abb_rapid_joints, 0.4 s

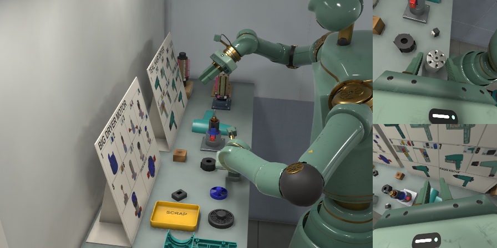R joints 42 61 -22 130 -144 76 0, 540 -245 178, 69 38 -61, 48 -88 0, 24. L joints 81 65 -95 125 -85 40 -62, 395 118 43, 0 -77 -64, -100 1 0, 57. Torso joints 226. Base. Camera 384 1412 851, 11 -88 -46, -99 -14 3
T_ROB_R: MoveAbsJ [42.3,61.3,-21.8,130.4,-143.5,76.2,0.3], vmax, fine, tool0;
T_ROB_R: g_MoveTo 24.2;
T_ROB_L: MoveAbsJ [80.8,65.0,-94.8,124.9,-85.0,40.0,-61.5], vmax, fine, tool0;
T_ROB_L: g_MoveTo 57.2;
Set_torso [225.5];
Set_base [0.0,0.0,0.0];

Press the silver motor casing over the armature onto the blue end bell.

T_ROB_L: MoveAbsJ [80.8,65.0,-94.7,124.9,-84.9,40.1,-61.5], vmax, fine, tool0;
T_ROB_L: g_MoveTo 31.4;
Set_base [0.0,-0.2,0.0];
